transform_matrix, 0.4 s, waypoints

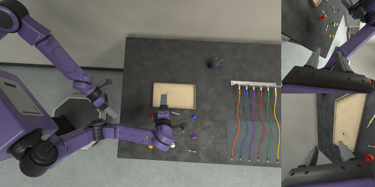R 571 -394 146, 63 52 -58, -26 -56 -79, 65. L 353 -268 141, 5 -84 -54, -21 -54 82, 50. Camera 420 -393 1009, 10 13 -99, 75 -67 -1
right matrix: 0.729 -0.264 0.632 0.571 -0.650 -0.558 0.516 -0.394 0.216 -0.787 -0.578 0.146; gripper: 0.065
left matrix: 0.977 -0.206 0.054 0.353 -0.067 -0.538 -0.840 -0.268 0.202 0.818 -0.539 0.141; gripper: 0.050

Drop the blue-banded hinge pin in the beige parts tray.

done
